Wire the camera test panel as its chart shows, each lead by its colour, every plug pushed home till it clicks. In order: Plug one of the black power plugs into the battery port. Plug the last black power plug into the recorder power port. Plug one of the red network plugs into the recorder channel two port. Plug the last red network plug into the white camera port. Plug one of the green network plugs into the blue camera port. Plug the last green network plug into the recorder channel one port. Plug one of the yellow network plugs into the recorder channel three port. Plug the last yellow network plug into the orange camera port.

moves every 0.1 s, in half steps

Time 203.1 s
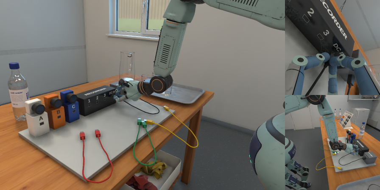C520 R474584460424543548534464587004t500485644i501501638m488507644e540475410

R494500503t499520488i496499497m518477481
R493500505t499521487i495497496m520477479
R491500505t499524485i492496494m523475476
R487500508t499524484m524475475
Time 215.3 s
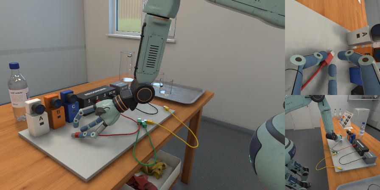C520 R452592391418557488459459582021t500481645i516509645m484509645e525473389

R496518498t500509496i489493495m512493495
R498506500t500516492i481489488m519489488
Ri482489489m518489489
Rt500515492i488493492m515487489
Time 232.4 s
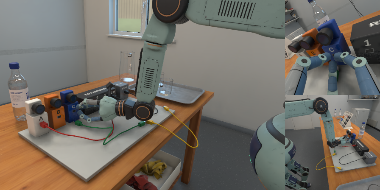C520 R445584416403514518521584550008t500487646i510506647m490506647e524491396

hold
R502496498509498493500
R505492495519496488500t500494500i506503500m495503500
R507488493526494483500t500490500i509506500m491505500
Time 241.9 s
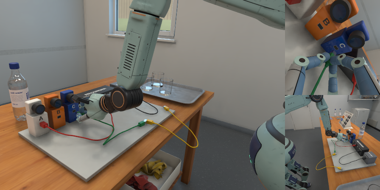C520 R447585412428547552536461585005t500485646i503502640m488508646e518473375

R490498503502498500500
R483496506502496500500
R485500508502496500500t500519489i492495494m519479483
R491504509
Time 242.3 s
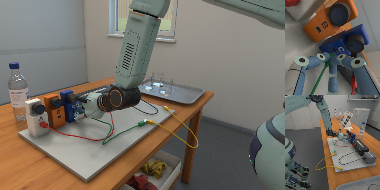C520 R444584413427546551534460585005t500485646i503502640m488508646e518474375

R493504507
R493502505
R493500505i493496495
R493500505t500522487i490495493m523477479
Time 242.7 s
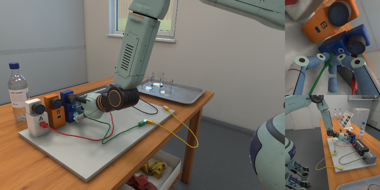C520 R443585414427546551533460585005t500485646i502501640m488507646e518475376

Rt500525485i488493491m526476476
Rt500527482i485492488m528475472
Ri485492489
Ri486492489
Rt499526483
R493502505
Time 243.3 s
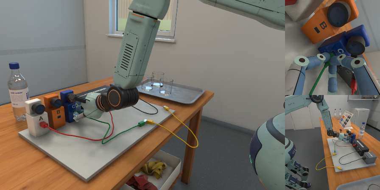C520 R443585414427546551533460585005t500486645i502501640m488507646e518475376

R491502507
R491502507t499525484i487492491
R493504507
hold
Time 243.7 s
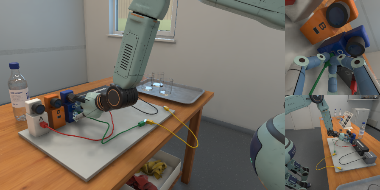C520 R442585414427546551533460585005t500485645i502501640m488507646e518475376

Rt499526483i487493491m528474471
R493504505
hold
R491504507t499526483i488493491m528474472
R487504510
R483504512t499526483i489494492
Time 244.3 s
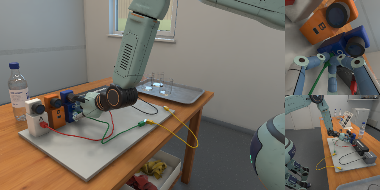C520 R442585414427546551533459585004t500485645i502501639m487507646e518475376

R481506512
R480506515t500525484i482490485m532482474
hold
hold
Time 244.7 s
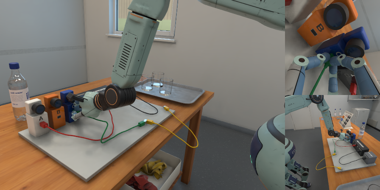C520 R441584415427546551533460585004t500486645i501501638m489509645e518476376

hold
hold
R485506510
R483506512
hold
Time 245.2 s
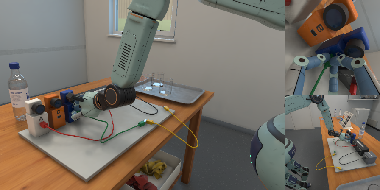C520 R441584415427546550533460585003t500486644i501501638m489509645e518476377

hold
R493504505t500519489i487492490m524484482
R500502500t500507497i496497497m509494495
R500500500t500499500i501500500m499500500
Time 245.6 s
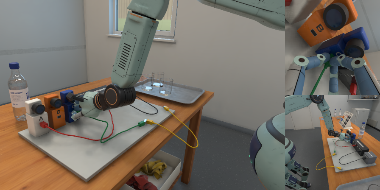C520 R441584415427546550533460585005t500485645i501502639m489510646e518475376

Rt500497500i503501500m497501500
Rt500497500i503502500
hold
Rm499500500
hold
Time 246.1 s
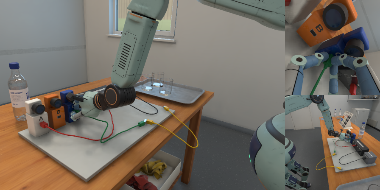C520 R441584415427546551534460585011t500482645i504503638m486511646e518476376

R504498498i501501501m498501500
R517482488500504500500t500499500i505503502m496501500
R532466478500508500500t500497501i510505505m496501501
R539464475500520498500t500497501i510505505m496500501
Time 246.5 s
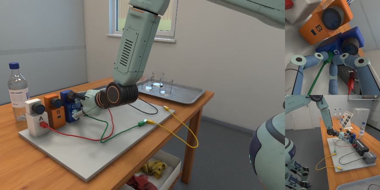C520 R444581413428546552536460584017t500481645i508506641m483512646e519471374

R542470481500532496500t500497501i509504505
R542476483498538496500t500498501i507503503
R542480485498540496500i505503502m499500500
R543484489500540496500t500499500m499500500
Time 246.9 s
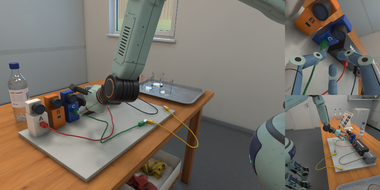C520 R454575410445549568555460574027t500478646i518510645m481511647e520464365

R543490491500540496500t500499500i502501501
R541492491498540496500
R539492491498540496500
R539494493498540496500
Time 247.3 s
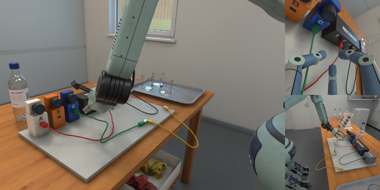C520 R464573408467551579573460556029t500477646i520511646m480511647e519462359

R540498495498540498500
R540500495498540498500
R540500495498540498500
R540502495496540498500
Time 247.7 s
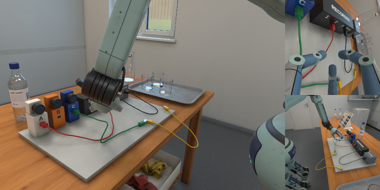C520 R472573407488553584584460537029t500477646i520511646m480511647e519463356

R538506495496540498500
R538508497498538498500
R540508499498538498500
R540510499496538498500
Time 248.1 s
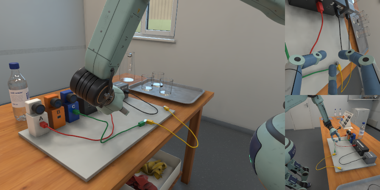C520 R482574406516555582591460509029t500477646i520511646m480511647e517466356

R540514501496540498500
R539518503496538500500
R539522503496538500500
R539528503496538500500
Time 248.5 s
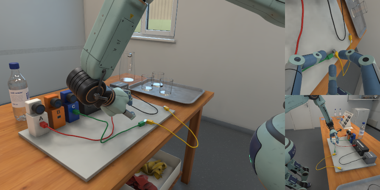C520 R492578406538558572590460485029t500477646i520511646m480511647e516470360

R535534508498536500500
R525534509498530500500
R517528508498524500500
R509516505498514500500
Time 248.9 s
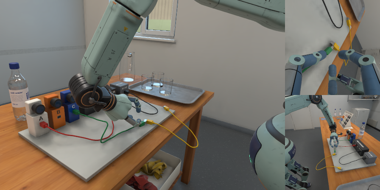C520 R498585407553559560585460465029t500477646i520511646m480511647e514478365

R502506502
hold
hold
R512510519500502500500m501500500
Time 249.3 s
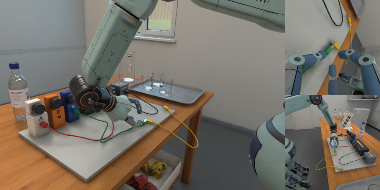C520 R498586408554560559584460463029t500477646i520511646m480511647e514479365

R522522534500504500500t500505498i494497497m506496497
R522534532t500501500i499500500m501500500
R514536518t500506498i492496497m507496497
R507524507t500510496i487492494m513492494
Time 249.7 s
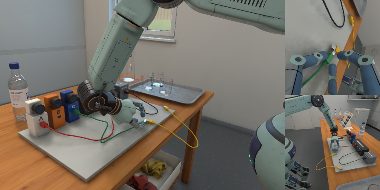C520 R502593413556560558583459462022t500480646i516510645m484510645e514483370

Rt500498501i502501501m498501501
Rm493503503
R500500500t500494503m491504504
Rt500498501m496502502
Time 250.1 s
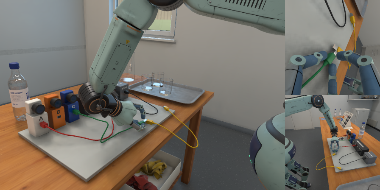C520 R502593414555560558583460462025t500478647i517510646m482510646e514484370

hold
Rm501500500
R500502502
R502504504t500506500i497498501m506497500
hold
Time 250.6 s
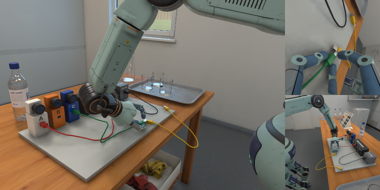C520 R503594414555560558583460462022t500481647i517510647m484510647e514484370

Rt500505500i496498500m506496499
Rt500505500i495497500m505497499
Rt500505498i493496497m507495497
Rt500513493i485491491m516490490
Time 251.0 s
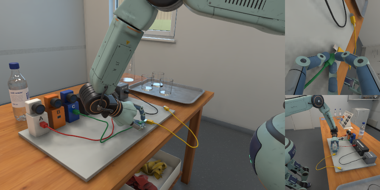C520 R503594414555560558583460462011t500485647i511506645m488508647e514484370

R496496498500502500500t500519488i478488484m524485482
R483488496500506500500i484491487m521484483
R473482491500510500500t500517490i487493491m521483483
R464490488500510500500t500512494i498499500m513483489
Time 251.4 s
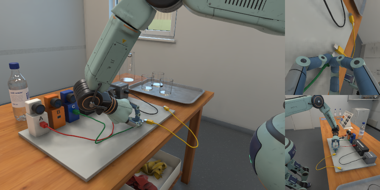C520 R499591413558560555581460458000t500489644i500500638m495510644e514485370

R463500490500510500500t500508497m508489494
R467510492500510500500t500510495i498499499m511487491
R479514492500508500500t500497501i510506507m495497501
R490510497t500504498i503502503m504492497
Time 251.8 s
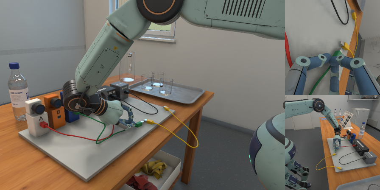C520 R493593411562560551578460453001t500488645i503501640m493508645e512492369

Rt500499501i509506507m497496501
Rt500507497i496498498m508493495
Rt500513493i486493490m516489488
Rt500498502i504503503m496502502
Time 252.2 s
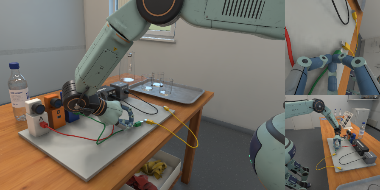C520 R493593411562560551578460453000t500492644i506502643m494503643e512493369

hold
hold
Rt500488501i511507502m488507502
Ri510506500m490506501
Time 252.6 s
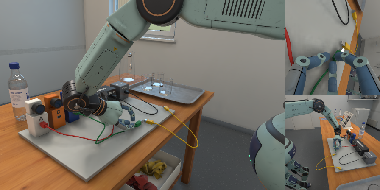C520 R493593411562560551578460453017t500482647i514508647m486508646e512493369

Rm491505500
Rm494503500
Rm495502500
Rm495501501
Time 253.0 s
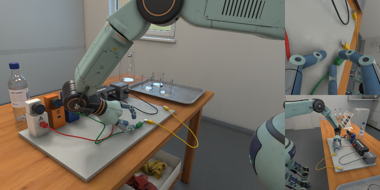C520 R493593411562560551578460453029t500477647i520511646m481512646e512493369

R496494497502506500500
R482476488502514500500
R470466482500520500500
R463468480500522500500m501499500
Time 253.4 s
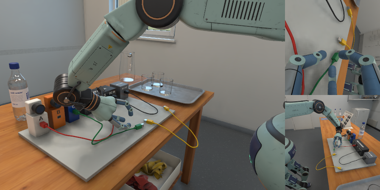C520 R488588408567560544573460444031t500477647i520511646m477512647e512495368

R472480483500518500500m502499500
R487492492m503499500
hold
hold
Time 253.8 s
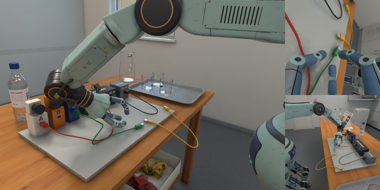C520 R486586406569560540569460440030t500477647i520511646m480511647e511499368

R522506501500492500500t500503499i498499499m503499499
R545510503500482500500t500507498i493496497m508496497
R557512503500480500500t500503499i497498499m503498499
R555518503498482500500t500498501i501500501m499501501
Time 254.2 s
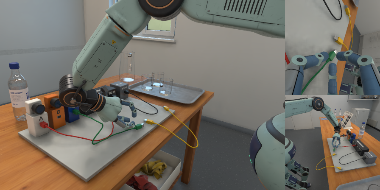C520 R495589407564560548576460449020t500482645i516509645m485509645e512489368

R541528505i503502502
R527532507
R513522505500500500500
R504508500m499500500
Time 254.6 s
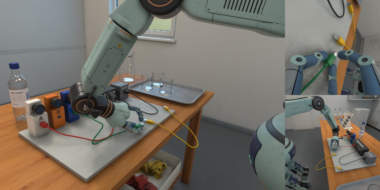C520 R500594408563560550577460451026t500480646i518511646m482511647e513488369

hold
R500502500
R498502500500500500500t500504500i496498500m504497500
hold
R500500500t500504500i496497500m504497500
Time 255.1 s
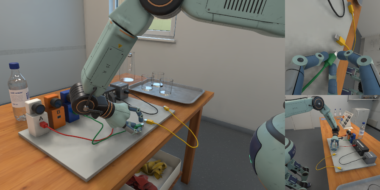C520 R500594408563560550577460451020t500483646i516510647m484509647e513488368

Rt500504500i496497500m504497500
Rt500502500i498499500m502499500
Rt500506497i491495495m510494495
Rt500514492i482490488m519489487
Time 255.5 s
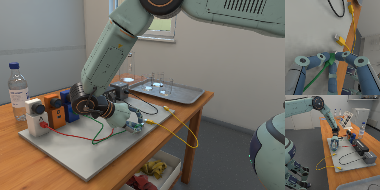C520 R500594408563560550577460451015t500485647i513507647m486508647e513488368

Rt500519488i477487483m525485481
R500498500i484491488m522484482
R500492500t500515491i490494493m517484486
R500486500t500513493i493496496m514485489
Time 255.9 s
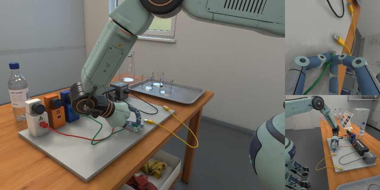C520 R500594408563560550577460451005t500487645i504503641m490509645e513488368

R500472500t500511494i495497497m512485491
R500466500t500512494
R500476500
Rm512484490
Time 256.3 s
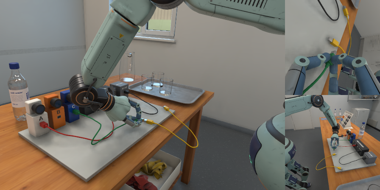C520 R500588408563560550577460451005t500486645i505503641m490509645e514483368

hold
hold
R486480502500496500500t500513493i496498498m511484490
R472460505500492500500
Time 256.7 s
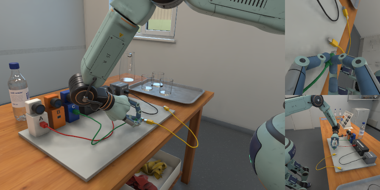C520 R499586408562560551578460452005t500486645i504502641m490508645e514482368

R457458511500490500500m511483490
R448474518500490500500
R445496525500490500500
R451518528500490500500t500515491m512481488
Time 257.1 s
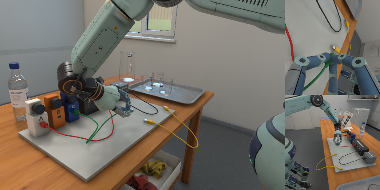C520 R488580412558560555581460458005t500486645i504502641m489508645e514483367

R474540521500490500500t500517490i494497497m514480486
R501556510500492500500t500519488i492496495m517479484
R514554500t500520488i491495495m518478483
R518544496t500516491i493497496m516486488
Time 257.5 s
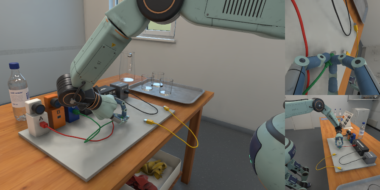C520 R486589415556560557583460462005t500486645i504502641m489507645e512492368

R512522497t500505498i498499499m505494497
Rt500499500i501501500m499500500
R500500500t500496500i503502500m497501500
Rt500495500i505503501m496502500
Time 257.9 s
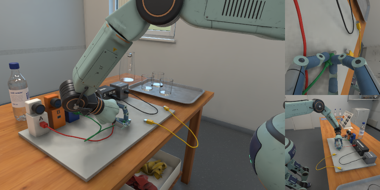C520 R488593415555560558583460462007t500484646i504502641m488509646e512493368

Rt500493500i511506503m493503500
Rt500494501i511506504
Rt500497501i509505504m495501501
R500498498500498500500i506504503
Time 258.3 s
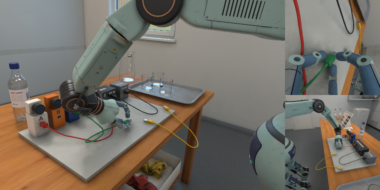C520 R487593415555560558583460462026t500477646i516509645m481512646e512493368

R492484487502496500500
R483468476502494500500
R480468466502492498500i501501500
R482476466502492498500
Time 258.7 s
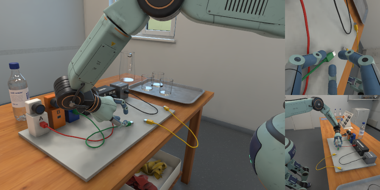C520 R485588410553559561585460465029t500477647i519511647m480511647e512489364

R487488477i501500500
hold
hold
hold
